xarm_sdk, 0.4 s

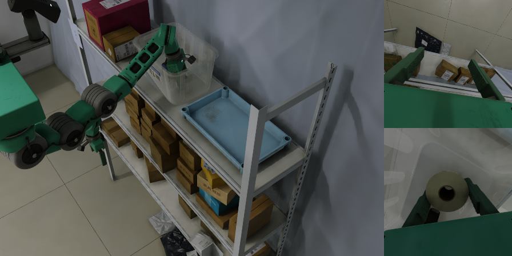R 708 -117 1427, 19 -20 -96, -74 -67 -1, 72. L 319 82 1028, 0 0 -100, 0 100 0, 104. Base. Camera -66 -1250 2576, 40 56 -72, 81 -59 -1
right.set_servo_cartesian([707.6, -117.3, 1427.3, -179.6, -15.7, -48.2])
right.set_gripper_position(584)
left.set_servo_cartesian([319.1, 81.8, 1028.0, -180.0, 0.0, -180.0])
left.set_gripper_position(850)
base.move(0.0, 0.0, 0.0)

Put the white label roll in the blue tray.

right.set_servo_cartesian([707.6, -117.4, 1437.2, -179.1, -15.7, -48.3])
right.set_gripper_position(506)
base.move(0.1, -0.1, 0.0)
